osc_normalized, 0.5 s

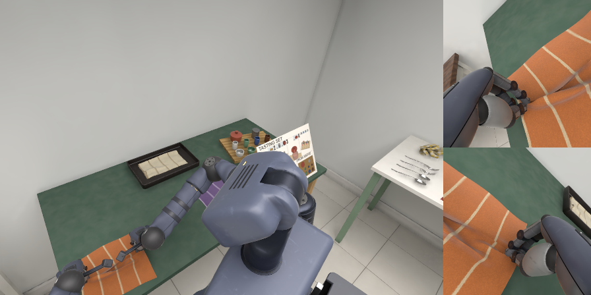R 513 22 839, 4 0 -100, 99 -15 4, 0, tips 17 48 121, 26 48 124, 6 53 125, -10 43 56, -22 42 51. L 552 224 839, 3 -1 -100, -98 22 -3, 0, tips 20 -46 122, 29 -53 125, 5 -44 120, -10 -43 56, -22 -41 51. Base. Camera -37 272 1760, 49 -64 -59, -76 -65 7

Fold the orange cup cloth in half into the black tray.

[0.011, -0.002, 0.179, 0.000, 0.000, 0.000, 1.00, 0.000, 0.000, 0.000, 0.000, 0.000, 0.000, 0.000, 0.000, 0.000, 0.000, 0.000, 0.000, 0.000, 0.000, 0.000, 0.009, -0.001, 0.180, 0.000, 0.000, 0.000, 1.00, 0.000, 0.000, 0.000, 0.000, 0.000, 0.000, 0.000, 0.000, 0.000, 0.000, 0.000, 0.000, 0.000, 0.000, 0.000, 0.000, 0.000, 0.000]
